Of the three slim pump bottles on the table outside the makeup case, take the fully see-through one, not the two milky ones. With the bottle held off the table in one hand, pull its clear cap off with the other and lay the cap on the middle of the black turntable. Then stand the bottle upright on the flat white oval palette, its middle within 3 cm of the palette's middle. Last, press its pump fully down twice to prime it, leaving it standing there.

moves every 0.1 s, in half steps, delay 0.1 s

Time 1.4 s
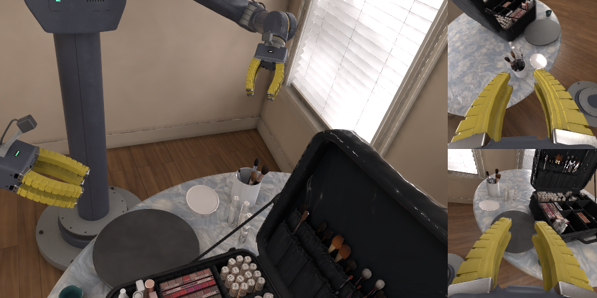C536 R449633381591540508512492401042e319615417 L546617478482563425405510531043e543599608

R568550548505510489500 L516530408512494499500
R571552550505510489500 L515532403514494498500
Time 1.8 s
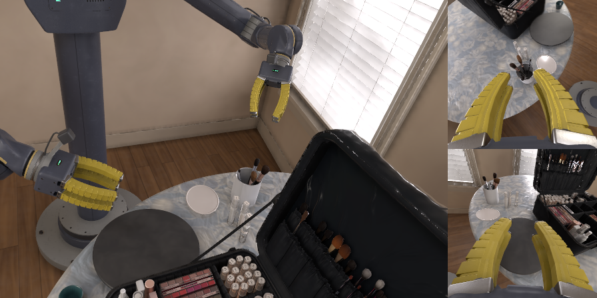C536 R465644392595532504505496400042e328627424 L550624458485570431405508529043e546605585

R571550547507510490500 L506536405518494500500
R570546540504510491500 L498536403521494499500e491502376
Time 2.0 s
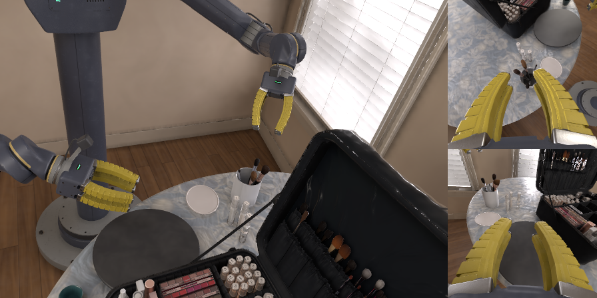C536 R474651398596527500501499400042e338636430 L551629445486576436404505527043e547606565

R564538528503506495500 L489536402521492497500
R556526518502504496500 L483538405523492498500
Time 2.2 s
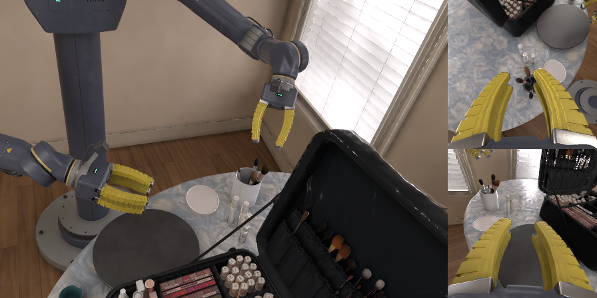C536 R482655402597525498498500400042e344640434 L550633434488581442403504525043e545606551

R543516507 L481538406526490497500
R530510503 L481538406526490497500
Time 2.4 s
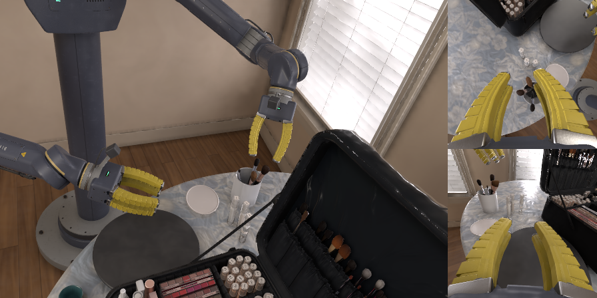C536 R487657403597524498497500400042e349642436 L548637424490586450403502523043e543603538

R514504498 L481540411523492498500
R507502499 L483542421521494499500
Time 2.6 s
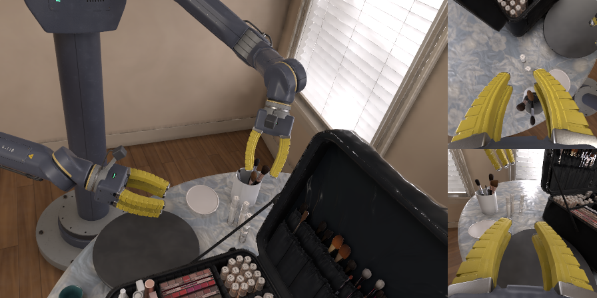C536 R488658403597524497497500400042e351642436 L546641414492590457402501520043e538600524

L486544438516494499500
L490544455510496498500
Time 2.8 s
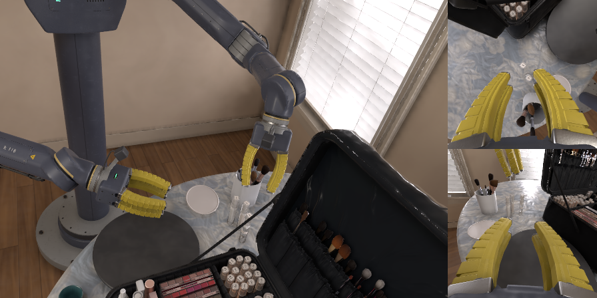C536 R489658403597524497497500400042e351641436 L545645407493593463402500518043e533598514

L495540473
L498530486
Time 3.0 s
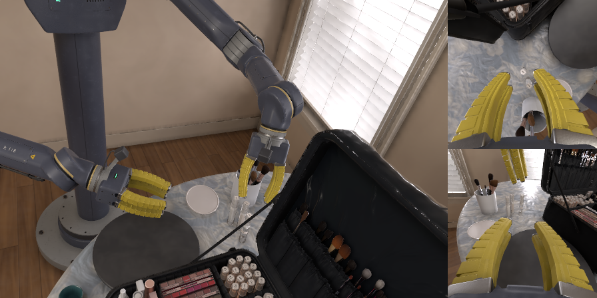C536 R489658403597524497497500400042e351641436 L544650404493593465402500518043e530598509

L498518495
L499510497
